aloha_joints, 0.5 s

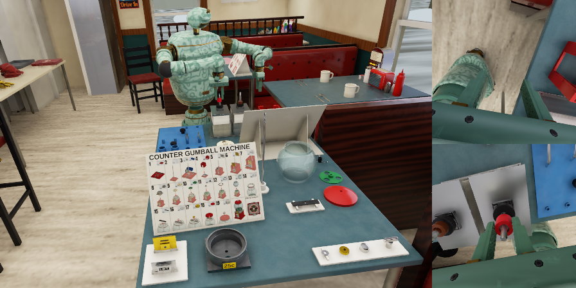R joints 94 32 -85 104 -131 114 64, 473 -115 218, 0 0 -100, -48 -88 -1, 26. L joints 74 60 -70 122 118 -117 -20, 413 265 179, 0 0 -100, 87 -49 0, 56. Torso joints 301. Base. Camera 1827 -1095 778, -73 51 -46, 59 81 -4
[1.299, 1.045, -1.222, 2.132, 2.067, -2.048, -0.351, 0.51, 1.643, 0.551, -1.488, 1.812, -2.284, 1.984, 1.108, 0.24, 0.301, 0.000, 0.000, 0.000]

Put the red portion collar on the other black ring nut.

[1.299, 1.044, -1.222, 2.131, 2.066, -2.048, -0.352, 0.51, 1.598, 0.550, -1.502, 1.805, -2.310, 1.941, 1.124, 0.14, 0.301, 0.000, 0.000, 0.000]
